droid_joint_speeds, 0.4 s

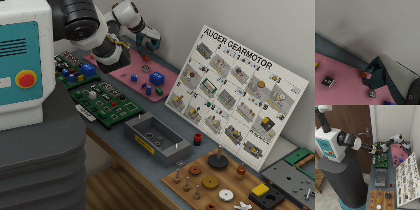R joints 31 29 52 -10 -71 69, 491 -595 41, -1 0 -100, 18 -98 0, 10, tips 15 29 124, 15 65 125, 7 44 74, -10 40 66, -21 39 60. Torso joints 447. Base. Camera -1094 127 1039, 73 -36 -58, -40 -91 6

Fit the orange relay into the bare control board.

[0.01, -0.02, -0.11, -0.03, 0.10, 0.02, 0.97, 0.000, 0.009, 0.000, 0.000, -0.015, 0.000, 0.000, 0.000, 0.000, 0.000, 0.000, 0.000, 0.000, 0.000, 0.000, 0.000, 0.000, 0.000, 0.000]
